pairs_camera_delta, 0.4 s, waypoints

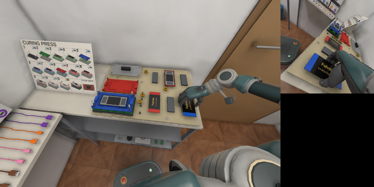R 273 63 619, -2 65 76, -99 -11 7, 67, tips 15 6 124, 21 87 125, 4 87 125, -12 87 122, -27 83 110. Base. Head -17 53. Camera 575, 0 -60 -80

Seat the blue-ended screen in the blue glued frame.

position x=-65 y=-32 z=-40 rotation rx=+0.0 ry=+9.8 rz=+12.8 grip=-15 thumb thumb_x=+0 thumb_y=+4 thumb_z=+0 index index_x=+0 index_y=-2 index_z=+0 middle middle_x=+0 middle_y=+0 middle_z=+0 ring ring_x=+0 ring_y=+0 ring_z=+0 little little_x=+0 little_y=+0 little_z=+0 | head pan=+0.1 tilt=+0.0
